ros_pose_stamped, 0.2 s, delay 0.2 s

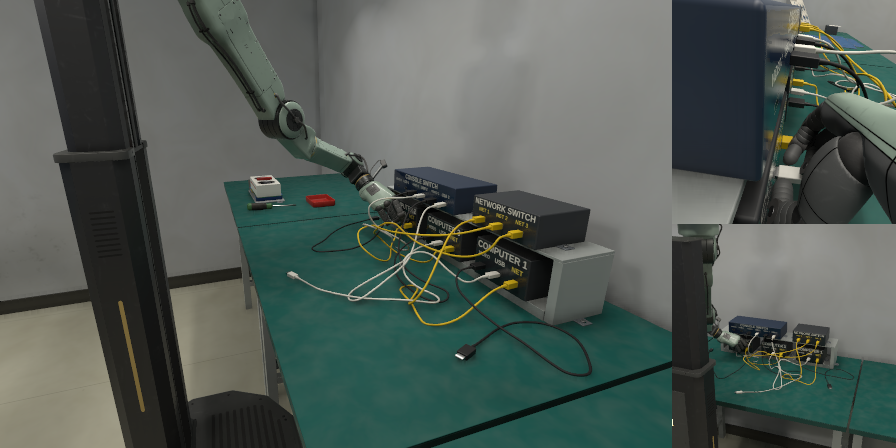R 642 127 843, 50 -18 -85, -15 -98 12, 8, tips 22 37 128, 23 76 130, 8 52 88, -13 48 80. Base. Camera 97 -923 1211, 28 91 -30, 95 -30 -2
pose: {position: {x: 0.6420, y: 0.1269, z: 0.8429}, orientation: {x: 0.959, y: -0.057, z: 0.265, w: 0.078}}
gripper: {position: 0.0081}
thumb: {thumb_x: 0.0217, thumb_y: 0.0368, thumb_z: 0.1282}
index: {index_x: 0.0235, index_y: 0.0763, index_z: 0.1301}
middle: {middle_x: 0.0078, middle_y: 0.0517, middle_z: 0.0878}
ring: {ring_x: -0.0134, ring_y: 0.0484, ring_z: 0.0801}
base: {forward: 0.0000, left: 0.0000, turn_left: 0.000}

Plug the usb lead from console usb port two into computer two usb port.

pose: {position: {x: 0.6406, y: 0.1271, z: 0.8418}, orientation: {x: 0.959, y: -0.057, z: 0.265, w: 0.078}}
gripper: {position: 0.0108}
thumb: {thumb_x: 0.0227, thumb_y: 0.0348, thumb_z: 0.1293}
index: {index_x: 0.0229, index_y: 0.0766, index_z: 0.1301}
middle: {middle_x: 0.0078, middle_y: 0.0527, middle_z: 0.0898}
ring: {ring_x: -0.0134, ring_y: 0.0482, ring_z: 0.0818}
